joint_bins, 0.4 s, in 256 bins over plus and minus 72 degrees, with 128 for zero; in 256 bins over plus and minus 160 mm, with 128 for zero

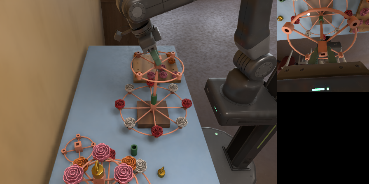R joints -13 30 75 6 101 13, 467 49 321, -45 0 -89, -1 -100 0, 25. Torso joints 467. Base. Camera 571 662 727, -4 -73 -68, -100 4 2

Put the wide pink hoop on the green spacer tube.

128 130 131 128 123 128 48 128 128 128 128
